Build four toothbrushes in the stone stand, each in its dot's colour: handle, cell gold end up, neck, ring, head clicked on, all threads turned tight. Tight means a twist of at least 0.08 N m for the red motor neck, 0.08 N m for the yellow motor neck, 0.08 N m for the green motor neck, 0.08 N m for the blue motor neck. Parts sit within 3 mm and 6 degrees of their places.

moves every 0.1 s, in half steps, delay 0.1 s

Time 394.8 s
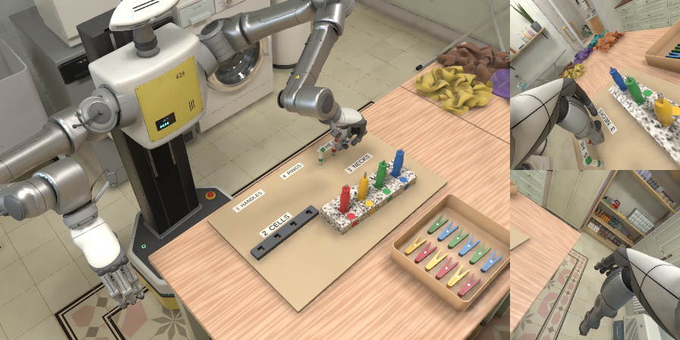C547 R416705374500600500557500418104t509490633i525612635m507613635r489613631e322682416 L552731488503600503412504453002t517464623i519439624m506454579r489456570e542655558

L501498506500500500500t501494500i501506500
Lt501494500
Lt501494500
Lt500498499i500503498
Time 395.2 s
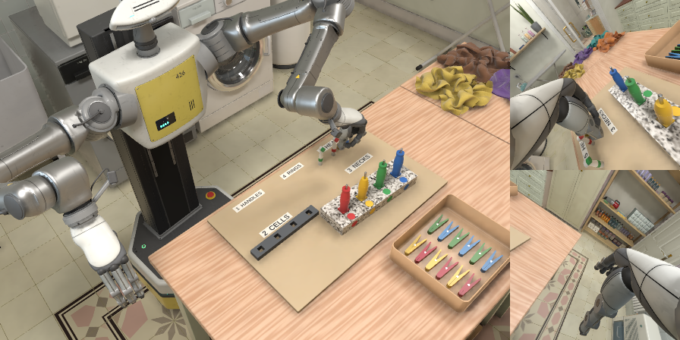C547 R416705375500600500557500418104t509490633i525612635m507613635r489613631e322682416 L552731488503600503412505453000t518457623i520444625m506453580r490457571e542655558

Lt500501500i500499501
Lt497512508i497484510
Lt494528513i496462513
Lt492543509i497455507
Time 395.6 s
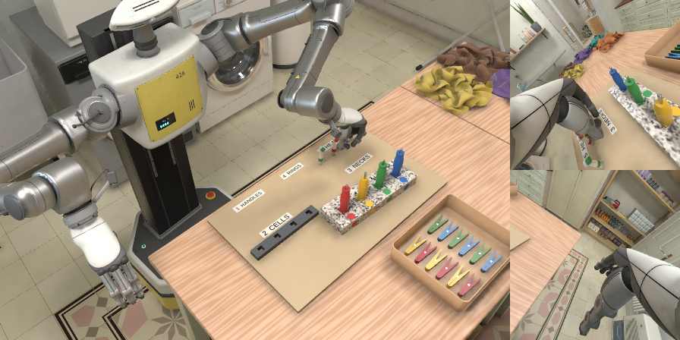C547 R416705375500600500557500418104t509490633i525612635m507613635r489613631e322682416 L552731488503600503412505453004t517464628i518433633m506453580r490457571e542655558

Lt494537502i500463498
Lt496523498
Lt498510498
Lt499505499i500498500
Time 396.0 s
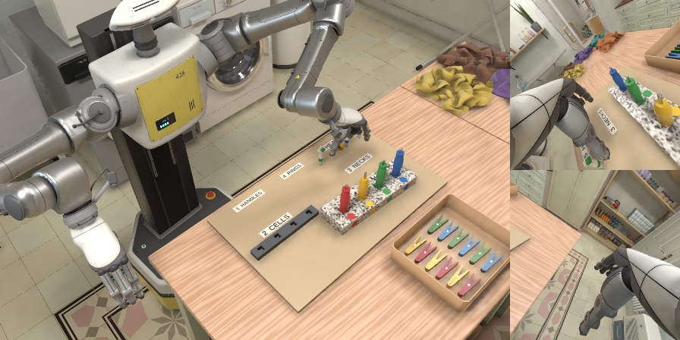C547 R416705374500600500557500418104t509490633i525612635m507613635r489613631e322682416 L552731488503600503412505453069t509506634i517389634m506453580r490457571e542655558

Lt500503499
hold
Lt500501500
Lt500498500
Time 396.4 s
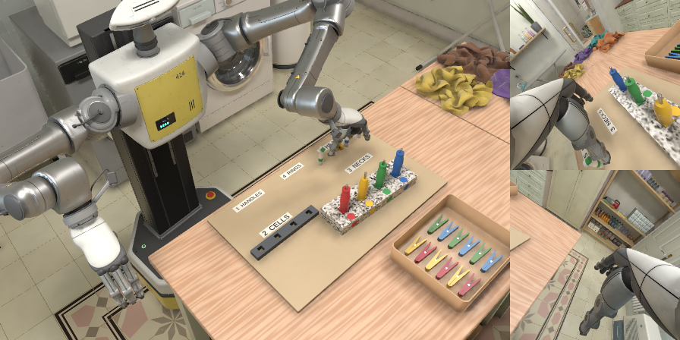C547 R416705374500600500557500418104t509490633i525612635m507613635r489613631e322682416 L552731488503600503412505453073t509509633i517388634m506453580r490457571e542655558

L497500513499502502500t501493501i500504501
L492500529499504502500t502490501i500507501
L486498555499510502500t502490500i500509500
L481498580497514503500t502490500i500509500
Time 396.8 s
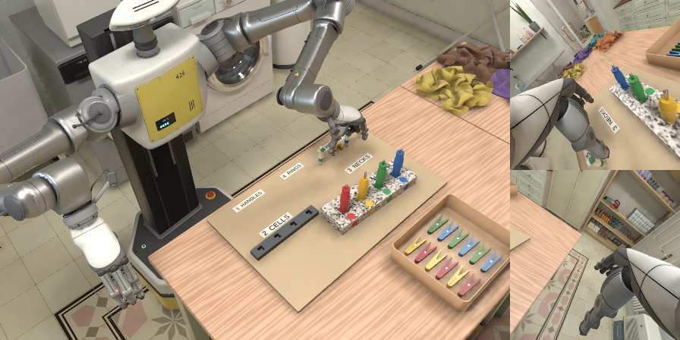C547 R416705374500600500557500418104t509490633i525612635m507613635r489613631e322682416 L550731491503600503411504455061t510501634i517394636m506453580r490457571e543655561

L477510592496514505500t502490500i500510500
L476526589496514505500t502490500i500510500
L481536567499512504500t502489500i500511500
L490534541t502489500i500510500e504514529
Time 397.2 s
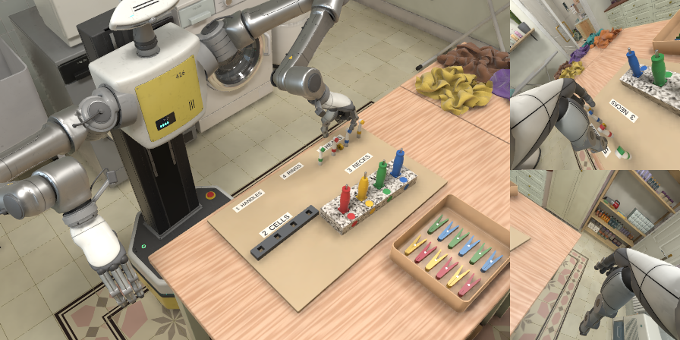C547 R416705375500600500557500418104t509490633i525612635m507613635r489613631e322682416 L546735509501600500406501465042t512488634i517407635m506453580r490457571e545656579

L496524517t502491500i500510500e504506508
L498510506500500500500t501492500i499511500
Lt501493500i499511500
Lt501493500i500505500
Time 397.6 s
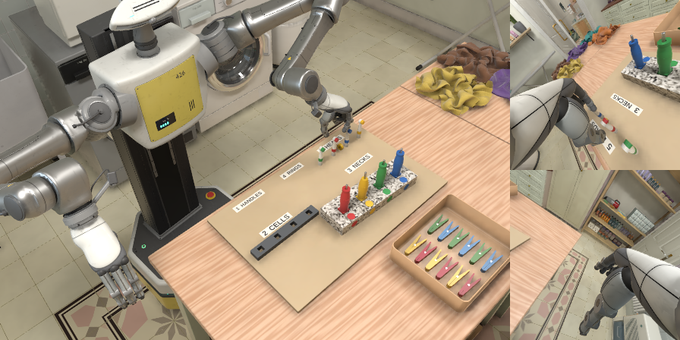C547 R416705374500600500557500418104t509490633i525612635m507613635r489613631e322683416 L545739512500600500406500466023t514477634i516421635m506453580r490457571e545658583

Lt500499500i500505500
Lt500498500
Li500505499r500500499
Lt500501500i500501500r499500500
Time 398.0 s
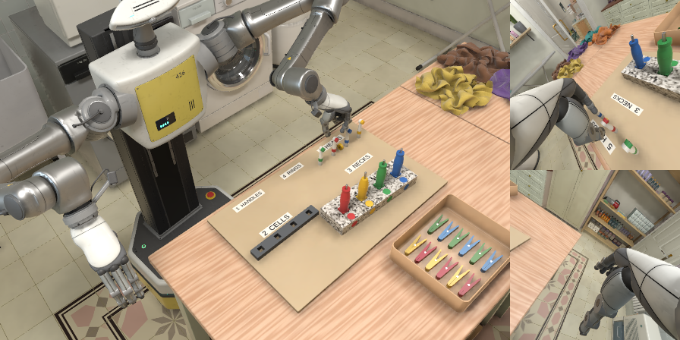C547 R416705375500600500557500418104t509490633i525612635m507613635r489613631e322682416 L545739512500600500406500466017t515473634i516426636m506453580r490457571e545658583

L500504503t500501500i500501500
L500514503t500496499i500504499m500500499r500500499
L500528503t500498500i499501500m500500501r501500500
L500540503t500498500i500503500m500499500
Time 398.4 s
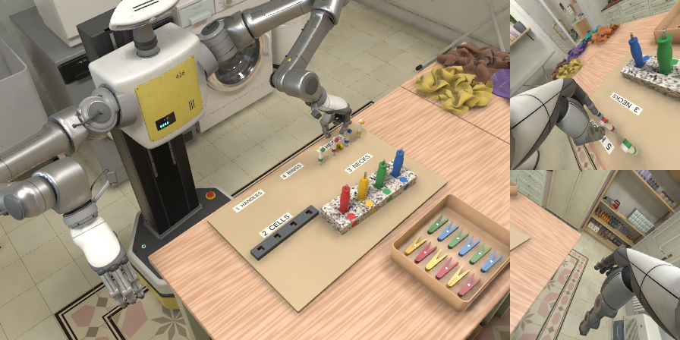C547 R416705375500600500557500418104t509490633i525612635m507613635r489613631e322682416 L545741512500600500406500466014t515471634i517429635m506453579r489457570e546659583

L500542503t500501501i500498501m500499501r500500501
L500540503i500499500
L500530503m500500501
L500520503
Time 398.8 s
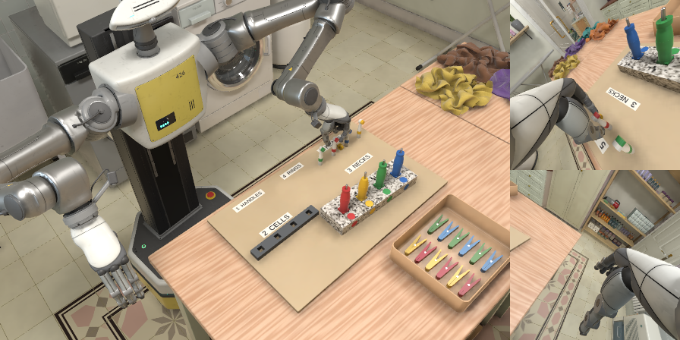C547 R416705375500600500557500418104t509490633i525612635m507613635r489613631e322682416 L545750512500600500406500466015t515472634i517427636m506453580r489457571e548664580

L499510502
hold
hold
hold
L500498503500502500500t501496500i500502500
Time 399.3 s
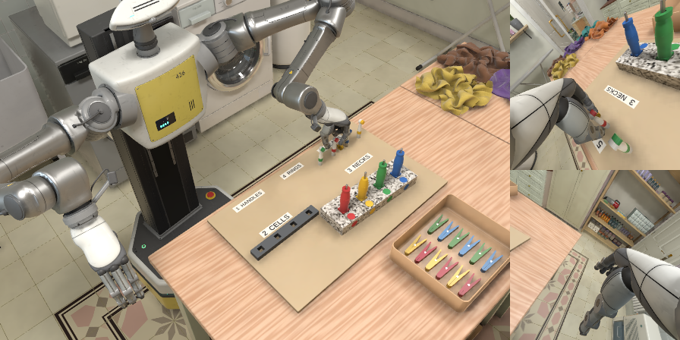C547 R416705375500600500557500418104t509490633i525612635m507613635r489613631e322682416 L545752512500600500406500466015t515472635i517427635m507453580r489457571e548666580

Lt501494500i500505500
L497500503499502502500t501494500
L497500503499502502500t501495500i500505500
L500498503500504500500t501495500i500505500
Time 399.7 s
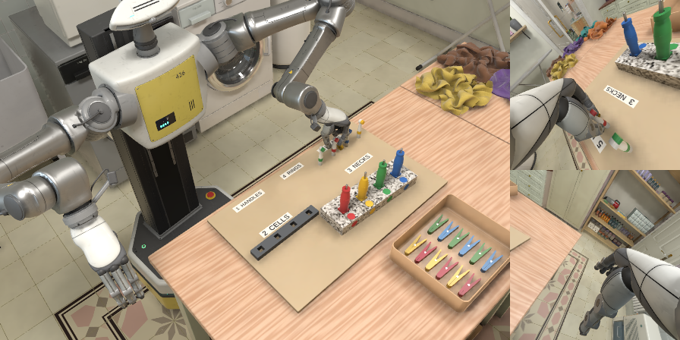C547 R416705375500600500557500418104t509490633i525612635m507613635r489613631e322682416 L545752512500600500405500467007t516466635i517432636m507453580r489457571e548666580

Lt501495500i500505500
L500498503500502500500t501495500i501505500
L499500502500502500500t501495500i501506500
Lt501494498i501507498m500500499
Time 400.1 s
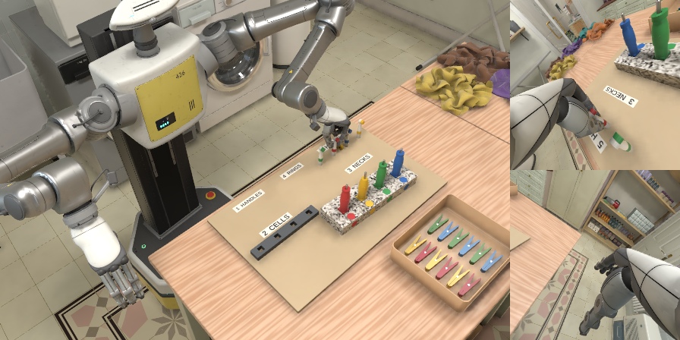C547 R416705375500600500557500418104t509490633i525612635m507613635r489613631e322682416 L545752512500600500405500469000t517461635i517436636m507453580r489457571e548666581

L499498502500502500500t502484493i503516493m500500497r500500497
L500484500t503473488i505525488m500500496
L501464496498502499500t503472487i504526487r500500497e492476504
L499442476498506499500t503473488i505526488m500500497r500500497
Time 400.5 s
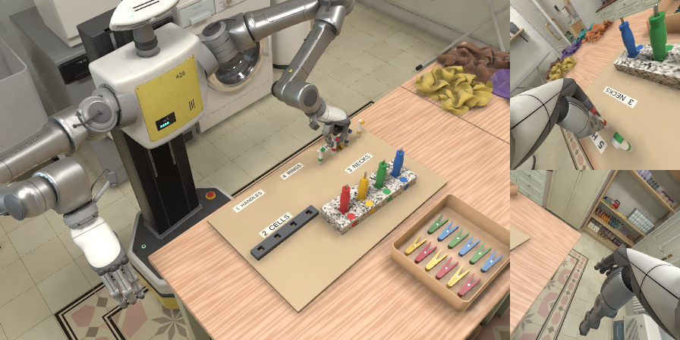C547 R416705375500600500557500418104t509490633i525612635m507613635r489613631e322682416 L545750511500600500404500471000t517460634i517439635m507453577r489457569e548665581

L498430452500510500500t503473488m500500497r500500497
L497430425501514498500t502481493i502519492m500500497r500500497
L498438408501516498500t501489497i501512496m500500497r500499497
L497442399500518497500t501488496m500500497r500499497
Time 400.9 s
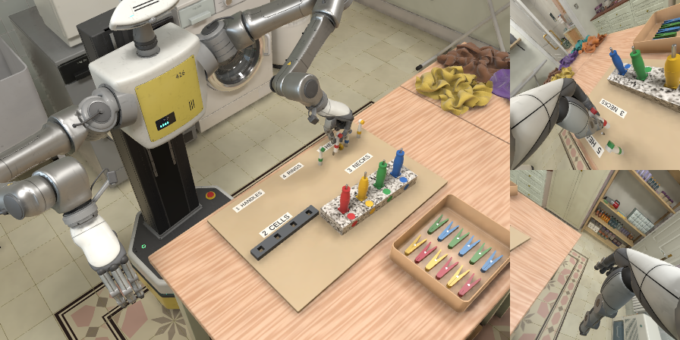C547 R416705375500600500557500418104t509490633i525612635m507613635r489613631e322683416 L545736500501600500402501478000t517460634i517438635m507452574r489457565e545658576

L497444399498520499500t502484495i503514495m500500497r500499497e481476428
L497444402498520499500t502481493i503517493m500500497
L497442402498518499500t502479492i503520492m500500497r500499498
L498442401497518497500t503477490i504523489m500499497
